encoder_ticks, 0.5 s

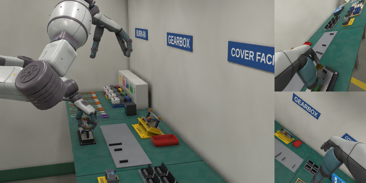R joints 111 60 -48 117 -104 104 -131, 631 -289 538, 0 0 -100, 100 0 0, 119, tips 21 -14 152, 30 130 154, 6 130 155. L joints 94 61 -92 124 51 -46 34, 602 140 79, 1 -1 -100, -75 66 -2, 7, tips 25 -38 132, 27 -76 135, 9 -54 89. Torso joints 474. Base. Camera 266 -1655 691, 32 92 -22, 94 -34 -2
3316,2726,1505,3381,866,3236,555,119,21,-14,152,30,130,154,6,130,155,3122,2740,1000,3458,2627,1524,2432,7,25,-38,132,27,-76,135,9,-54,89,474,0,0,2048

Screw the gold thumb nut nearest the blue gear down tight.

3316,2726,1505,3381,867,3236,555,119,21,-14,152,30,130,154,6,130,155,3143,2742,979,3447,2676,1553,2365,0,27,-60,122,31,-54,123,9,-54,83,474,0,0,2048
